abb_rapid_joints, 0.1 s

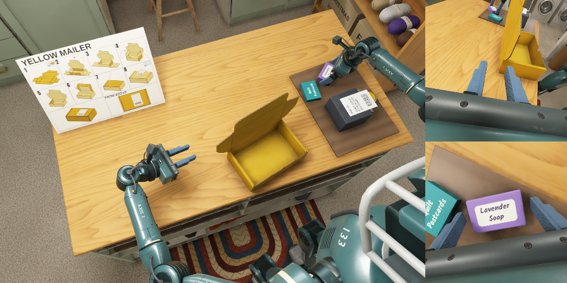R joints 62 55 -65 58 -96 66 -27, 588 -459 35, 31 14 -94, 43 -90 0, 107. L joints 62 44 -59 59 -42 81 -88, 557 206 162, -2 -94 -35, -100 1 1, 30. Torso joints 443. Base. Camera 209 344 1139, 32 -21 -92, -55 -84 0
T_ROB_R: MoveAbsJ [62.2,54.6,-64.6,57.7,-95.6,65.5,-27.2], vmax, fine, tool0;
T_ROB_R: g_MoveTo 106.6;
T_ROB_L: MoveAbsJ [61.9,44.2,-59.5,58.8,-42.2,81.2,-88.0], vmax, fine, tool0;
T_ROB_L: g_MoveTo 30.1;
Set_torso [443.3];
Set_base [0.0,0.0,0.0];

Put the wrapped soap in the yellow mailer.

T_ROB_R: MoveAbsJ [61.7,54.2,-64.7,57.0,-95.6,64.7,-27.7], vmax, fine, tool0;
Set_base [-0.1,0.2,0.0];
